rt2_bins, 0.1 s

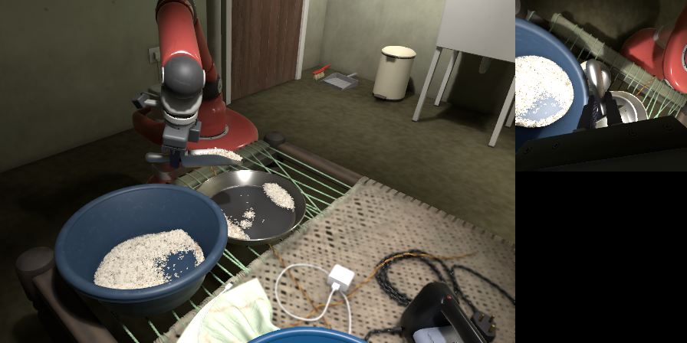R 417 -394 180, -31 8 -95, -63 73 27, 16. Camera 1034 -825 625, -55 64 -54, 74 67 5

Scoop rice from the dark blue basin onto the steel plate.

0 124 137 127 126 128 113 255
